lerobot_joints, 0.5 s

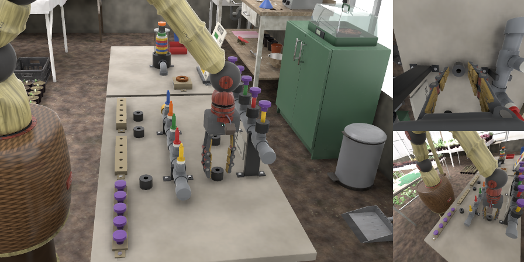R joints 4 28 32 81 0 39 -105, 644 -37 39, -1 0 -100, -98 -20 1, 52. Torso joints 249. Camera 505 -1079 697, 6 89 -46, 100 -5 4
{"j1.pos": 3.6, "j2.pos": 27.7, "j3.pos": 32.1, "j4.pos": 81.2, "j5.pos": 0.2, "j6.pos": 39.1, "j7.pos": -105.1, "grip.pos": 39, "t1.pos": 248.6}

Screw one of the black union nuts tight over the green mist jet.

{"j1.pos": 3.5, "j2.pos": 28.4, "j3.pos": 32.4, "j4.pos": 81.0, "j5.pos": 0.2, "j6.pos": 38.3, "j7.pos": -105.0, "grip.pos": 21, "t1.pos": 248.6}
